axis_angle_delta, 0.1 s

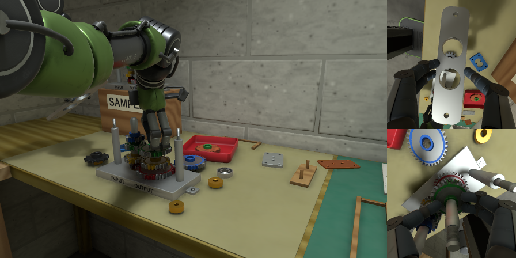R 430 -89 86, 0 -4 -100, -55 -84 3, 33, tips 0 -26 128, 12 24 131, -12 24 131. L 432 175 190, -2 -4 -100, 98 17 -3, 47, tips 0 32 145, 12 -30 146, -12 -35 146. Base. Camera -14 -484 286, 81 53 -26, 54 -84 -2

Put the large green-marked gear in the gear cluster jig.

right position: 0.0 0.0 -0.1; gripper: 3.8; thumb: 0.0 -0.5 0.1; index: 0.0 0.1 0.0; middle: 0.0 0.1 0.0
left position: 0.0 0.0 0.1; rotation: -0.04 0.06 -1.00 0.1; gripper: 3.2; thumb: 0.0 -2.6 -0.8; index: 0.0 1.7 -0.5; middle: 0.0 2.7 -0.7
base: 0.0 0.0 0.0
